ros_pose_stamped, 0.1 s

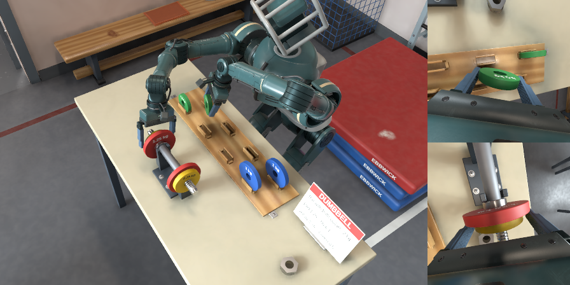R 595 -1 111, 25 25 -94, 97 1 26, 110. L 351 -37 125, 23 -22 -95, -34 -93 14, 78. Base. Camera 937 890 1199, -35 -54 -76, -84 54 0
right_pose: {position: {x: 0.5953, y: -0.0007, z: 0.1113}, orientation: {x: 0.681, y: 0.710, z: 0.177, w: 0.004}}
right_gripper: {position: 0.1100}
left_pose: {position: {x: 0.3510, y: -0.0374, z: 0.1255}, orientation: {x: 0.974, y: -0.160, z: 0.131, w: 0.092}}
left_gripper: {position: 0.0783}
base: {forward: 0.0000, left: 0.0000, turn_left: 0.000}

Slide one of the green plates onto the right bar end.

right_pose: {position: {x: 0.5917, y: -0.0044, z: 0.1233}, orientation: {x: 0.681, y: 0.710, z: 0.177, w: 0.004}}
left_pose: {position: {x: 0.3569, y: -0.0245, z: 0.1294}, orientation: {x: 0.970, y: -0.177, z: 0.135, w: 0.092}}
left_gripper: {position: 0.0684}
base: {forward: -0.0002, left: 0.0002, turn_left: 0.000}
